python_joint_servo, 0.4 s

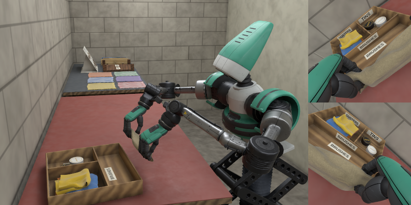R joints 93 46 -70 110 59 -78 58, 576 -95 114, -1 10 -99, 99 10 0, 1, tips 14 42 122, 22 58 125, 5 58 125, -13 52 122, -28 54 109. L joints 88 45 -64 111 56 -81 57, 570 99 113, -1 -10 -100, -99 10 0, 0, tips 15 -47 122, 21 -58 126, 4 -53 124, -12 -51 122, -27 -53 109. Torso joints 156. Base. Camera 899 1142 641, -31 -91 -28, -95 32 0
right.servo_j([1.617, 0.795, -1.220, 1.917, 1.022, -1.368, 1.014])
right.gripper.move(0.001)
right.move_thumb(0.014, 0.042, 0.122)
right.move_index(0.022, 0.058, 0.125)
right.move_middle(0.005, 0.058, 0.125)
right.move_ring(-0.013, 0.052, 0.122)
right.move_little(-0.028, 0.054, 0.109)
left.servo_j([1.529, 0.790, -1.123, 1.944, 0.980, -1.419, 0.986])
left.gripper.move(0.000)
left.move_thumb(0.015, -0.047, 0.122)
left.move_index(0.021, -0.058, 0.126)
left.move_middle(0.004, -0.053, 0.124)
left.move_ring(-0.012, -0.051, 0.122)
left.move_little(-0.027, -0.053, 0.109)
torso.move(0.156)
base.move(0.000, 0.000, 0.000)

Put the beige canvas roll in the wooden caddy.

right.servo_j([1.628, 0.747, -1.217, 1.828, 1.024, -1.356, 0.969])
right.gripper.move(0.000)
right.move_thumb(0.018, 0.062, 0.114)
right.move_index(0.020, 0.044, 0.120)
right.move_middle(0.005, 0.050, 0.122)
right.move_little(-0.027, 0.054, 0.109)
left.servo_j([1.543, 0.757, -1.119, 1.858, 0.988, -1.402, 0.934])
left.move_thumb(0.019, -0.068, 0.110)
left.move_index(0.020, -0.041, 0.118)
left.move_middle(0.004, -0.048, 0.122)
